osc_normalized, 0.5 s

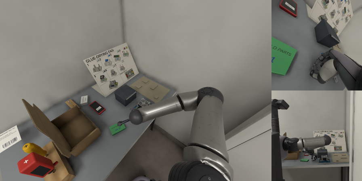R 441 -183 4, 0 0 -100, 93 -37 0, 0, tips 15 30 90, 16 46 91, 6 37 56, -8 35 50. Base. Head -27 44. Camera 124 -40 595, 64 -33 -70, -46 -89 0

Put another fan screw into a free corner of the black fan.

[0.000, 0.004, 0.085, 0.000, 0.000, 0.000, 0.99, 0.000, 0.000, 0.000, 0.000, 0.000, 0.000, 0.000, 0.000, 0.000, 0.000, 0.000, 0.000, 0.000, 0.000, 0.000, 0.000, 0.000]
